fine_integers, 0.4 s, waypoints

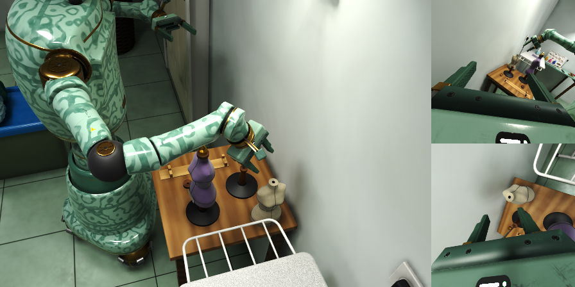R 602 -367 294, 51 13 -85, -60 -65 -46, 62. L 362 252 313, 67 -74 -7, -72 -67 16, 110. Base. Camera 428 -1039 1093, 4 68 -74, 100 -3 3
60200,-36730,29428,-25117,10887,-6191,6159,36172,25235,31340,18104,-6317,15721,11000,0,0,0

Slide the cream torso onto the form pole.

61345,-38406,26111,-28261,66,-8942,6159,36217,25254,31413,18109,-6322,15727,11000,51,86,1
